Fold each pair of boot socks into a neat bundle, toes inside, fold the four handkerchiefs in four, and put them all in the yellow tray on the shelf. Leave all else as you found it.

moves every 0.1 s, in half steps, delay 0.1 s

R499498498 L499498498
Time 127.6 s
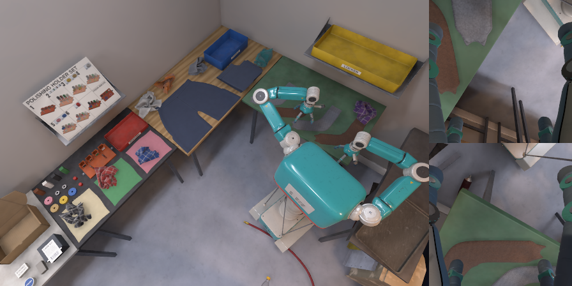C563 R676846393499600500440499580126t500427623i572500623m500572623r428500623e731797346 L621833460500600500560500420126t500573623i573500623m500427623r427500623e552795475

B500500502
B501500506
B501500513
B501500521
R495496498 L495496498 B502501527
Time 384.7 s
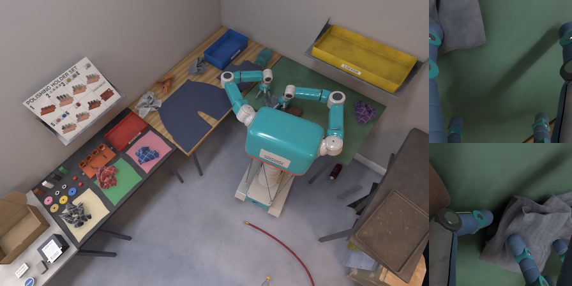C563 R600880518487597518446478581025t500481623i597500608m500519623r403500608e671818476 L571881548497600504422500438126t500573623i573500623m500428623r432500626e501826538

R508504489490500494500 Lr496500497
R512502485492500493500 Lr496500497
R515500481496500496500 Lr495500497
R517498480496500497500 Lr495500497
R514496479 Lr495500497
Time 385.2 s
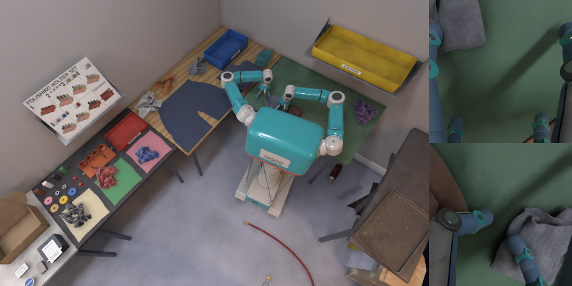C563 R603882515492599512445486582025t500481623i597500608m500519623r403500608e671817476 L571881548497600504422500438126t500573623i573500623m500428623r432500626e501826538

R511488481 L496494502r496500497
R509478487 L496482502r496500497
R505470493 L496472502r496500497
R502466495 L497464499i496500502r496500497
R500468496497500499500 L498464496499500498500i503500499r496500497
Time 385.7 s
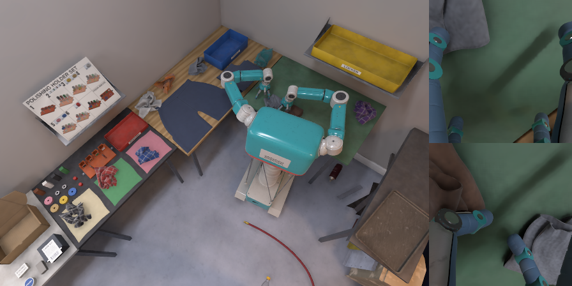C563 R606878511492599511445487582025t500481623i597500608m500519623r403500608e675815474 L570879548496600505422500437126t500573623i566500625m500428623r432500626e501824538

R496468497496500497500 L500468496i506500498r495500497
R494470501496500496500 L501470493496500497500i506500497r495500497
R490472503496500496500e479478504 L502472490496500497500i505500498r495500497
R490474503496500496500 L500476491496498497500r496500497
R493478504496500497500 L500480491r496500497
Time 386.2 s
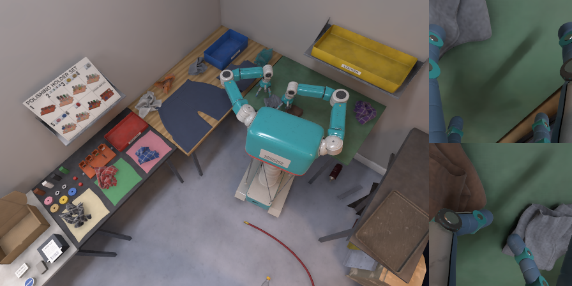C563 R606871511494600508445490583025t500481623i597500608m500519623r403500608e672810474 L571871547497600503422500437126t500573623i571500624m500428623r432500626e500820538

R495486503497500499500 L500486491499500498500r496500497
R495488503 L502490495r496500497
L501494497499500498500r495500497
Lr495500497
L499498498r495500497
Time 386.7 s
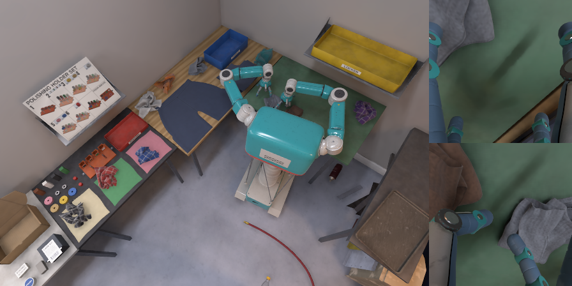C563 R604867512496600506444493583025t500481623i597500608m500519623r403500608e670808475 L571868546499600501422500437126t500573623i573500623m500428623r432500626e500819538

Lr496500497
Rt500498501m500503500 Lr496500497
R501498497500502500500t500489501m500511500 Lr496500497
R504498494500506500500t500486500m500514499 Lr496500497
R505498488502512499500m500512500 Lr496500497
R506498486503516501500m500507500 Lr495500497
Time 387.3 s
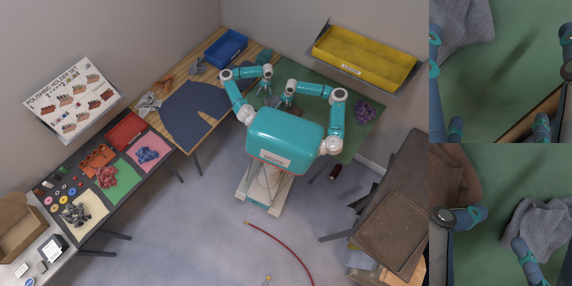C563 R604867511496600506446493584042t500472624i597500608m500527623r403500608e670808475 L571868546499600501422500437126t500573623i573500623m500428623r432500626e500819538

R508496480503522501500 Lr495500497
R512496476504528500500 Lr495500497
R514498475505532502500 Lr496500497
R513498473505534502500 Lr496500497
R512498476504534500500 Lr496500497
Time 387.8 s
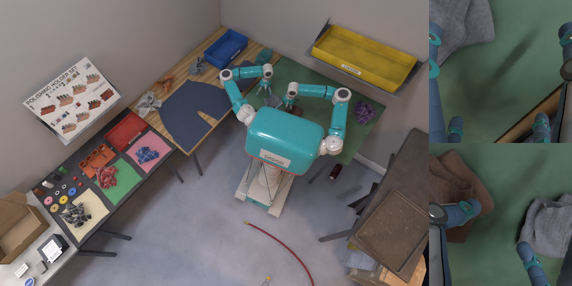C563 R607867507497600509463490592053t500466623i597500608m500533623r403500608e675806473 L571868546499600501422500437126t500573623i573500623m500428623r432500626e500819538

R512498479504534500500e512484492 Lr496500497
R512498479505534502500 Lr496500497
R512498479505532502500 Lr495500497
R512496480505532502500 Lr495500497
R511498481506534499500 Lr495500497
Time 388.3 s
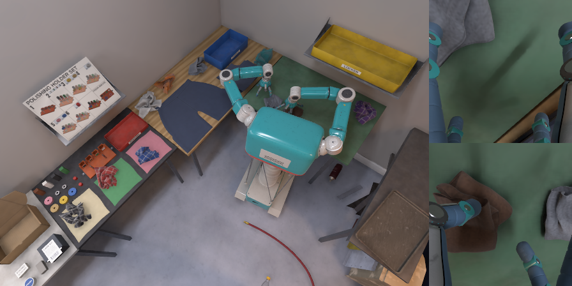C563 R610867502500599515494485599054t500466623i597500608m500533623r403500608e679803471 L571868546499600501422500437126t500573623i573500623m500428623r432500626e500820538

R509498482506534499500 Lr496500497
R507500483505532497500 Lr496500497
R510502484507532496500 Lr496500497
R508504485507532496500 Lr496500497
R509506487507534496500 Lr495500497
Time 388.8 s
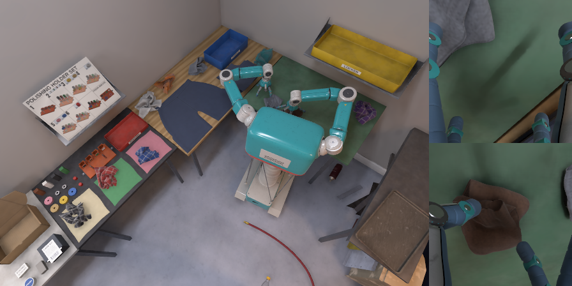C563 R613868497506598519524480595054t500466623i597500608m500533623r403500608e679800470 L571868546499600501422500437126t500573623i573500623m500428623r432500626e500820538

R507508487507534496500e487490502 Lr495500497
R507508487507532496500 Lr495500497
R505506488507530496500 Lr496500497
R504506491505528497500 Lr496500497
R504506494505522497500 Lr496500497
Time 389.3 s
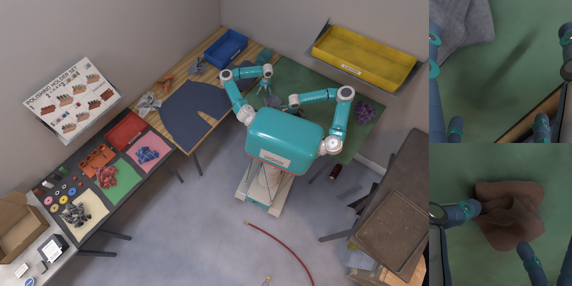C563 R616870494516596523552472580054t500466623i597500608m500533623r403500608e676799471 L571868545499600501422500437126t500573623i573500623m500428623r432500626e500820538

R503504496504516498500 Lr496500497
R501500497502510499500 Lr496500497
R501500497 Lr495500497
Lr495500497
R499498498 Lr495500497
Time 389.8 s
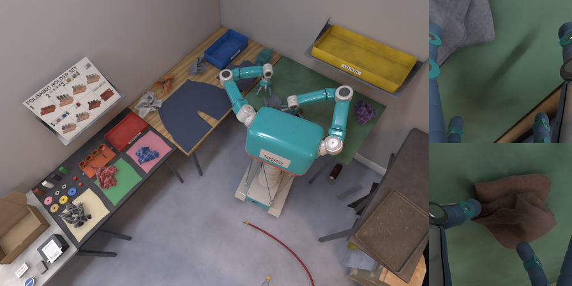C563 R617872493521595523562469572054t500466623i597500608m500533623r403500608e674799471 L571868546499600501422500437126t500573623i573500623m500428623r432500626e500820538

Lr496500497
Rt500498500m500502500 Lr496500497
R496500497 Lr496500497
R494506496503500501500 Lr496500497
R491516496 Lr496500497
R490526494 Lr495500497
R493532495 Lr495500497
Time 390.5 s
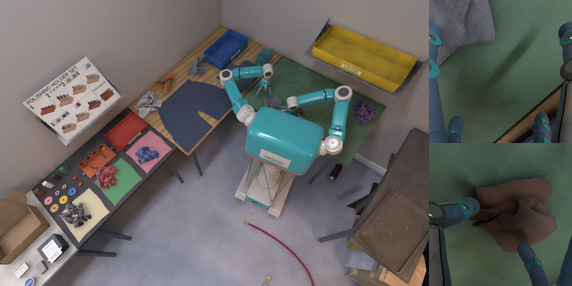C563 R616874493520595524562469572057t500465623i597500608m500535623r403500608e673800472 L571868546499600501422500437126t500573623i573500623m500428623r432500626e500820538

R496532496 Lr495500497
R499524498 Lr496500497
R499516498 Lr496500497
Lr496500497
R499500498 Lr496500497
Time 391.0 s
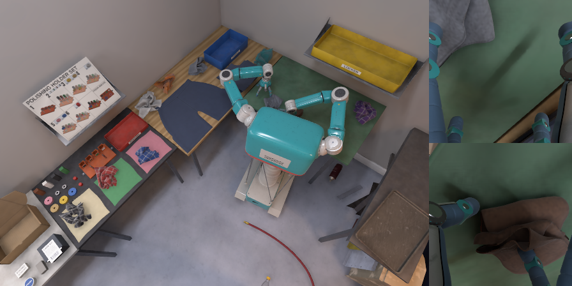C563 R615881492520595524562469572057t500465623i597500608m500535623r403500608e671805474 L571868546499600501422500437126t500573623i573500623m500428623r432500626e500820538

R500498500 Lr495500497
Lr495500497
Lr495500497
Rt500505500m500495500 Lr496500497
R501498502 Lr496500497
R504500503t500505500m500495500 Lr496500497
R504500504t500505500m500495500 Lr496500497
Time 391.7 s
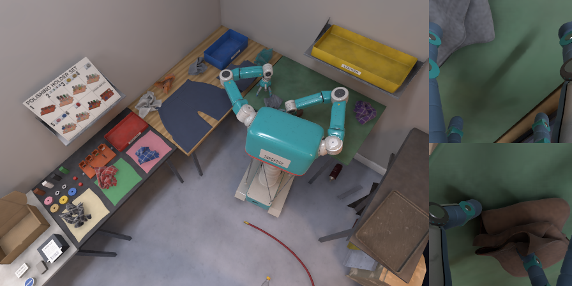C563 R615882492520595524562469572051t500468623i597500608m500532623r403500608e671805474 L571868546499600501422500437126t500573623i573500623m500428623r432500626e500820538

R504498503t500505500m500495500 Lr496500497
R504498503t500505500m500495500 Lr495500497
R504500504t500505500m500495500 Lr495500497
R504502504t500505500m500494500 Lr495500497
R504502504t500505500m500494500 Lr496500497
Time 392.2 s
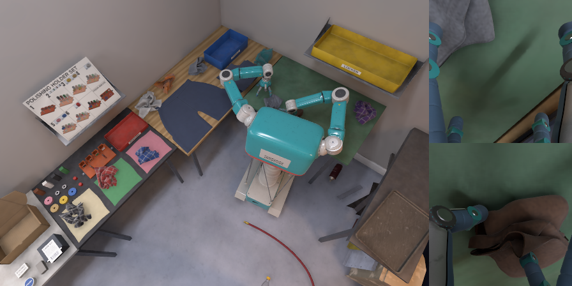C563 R616882494520595524562469572037t500475623i597500608m500526623r403500608e672806473 L571868546499600501422500437126t500573623i573500623m500428623r432500626e500820538

R504500504t500505500m500494500 Lr496500497
R504498504t500505500m500494500 Lr496500497
R504498504t500505500m500494500 Lr496500497
R504500503t500505500m500494500 Lr496500497
R504500503t500506500m500493500 Lr495500497
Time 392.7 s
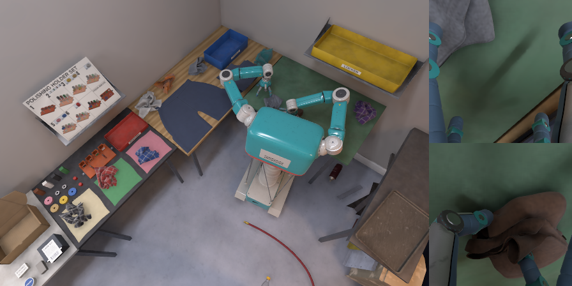C563 R617883495520595524562469572024t500482623i597500608m500519624r403500608e673806473 L571868545499600501422500437126t500573623i573500623m500428623r432500626e500820538

R504500504t500506499m500493499 Lr495500497
R504500504t500507499m500492499 Lr495500497
R504500503t500507499m500497499 Lr496500497
Rt500505498m500492497 Lr496500497
R500500500t500515491i498500502m500477487r502500502 Lr496500497
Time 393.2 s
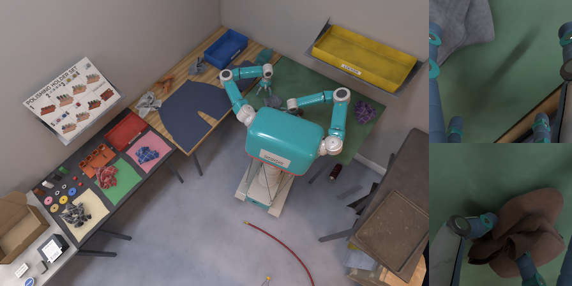C563 R618882496520595524562469572015t500487624i597500608m500515625r403500608e674806473 L571868545499600501422500437126t500573623i573500623m500428623r432500626e500820538

R499498498t500523484i495500504m500466475r505500504 Lr496500497
Rt500525482i493500505m500463470r507500505 Lr495500497
R499500498t500523483i495500504r505500504 Lr495500497
Ri495500504r505500504 Lr495500497
Ri494500504r506500504 Lr496500497
